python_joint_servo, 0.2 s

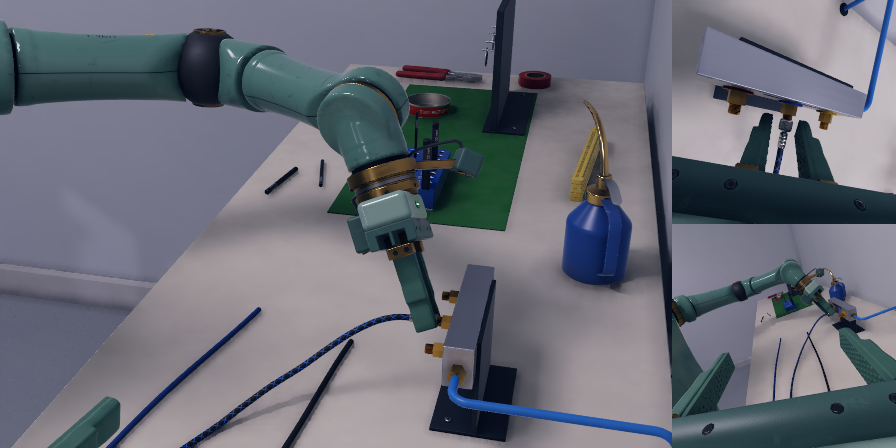R joints 27 38 20 117 -90 100 -66, 433 -249 238, 20 98 -7, 97 -21 -11, 110. L joints 93 36 -80 85 -116 71 28, 649 124 87, 36 -42 -83, -8 -90 43, 25. Torso joints 250. Camera 701 -674 568, -16 89 -43, 99 17 -1
right.servo_j([0.466, 0.665, 0.349, 2.034, -1.569, 1.747, -1.146])
right.gripper.move(0.110)
left.servo_j([1.624, 0.636, -1.394, 1.479, -2.019, 1.242, 0.483])
left.gripper.move(0.025)
torso.move(0.250)

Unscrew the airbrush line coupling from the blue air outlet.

right.servo_j([0.466, 0.666, 0.350, 2.033, -1.569, 1.748, -1.147])
left.servo_j([1.770, 0.528, -1.566, 1.462, -2.194, 1.422, 0.514])
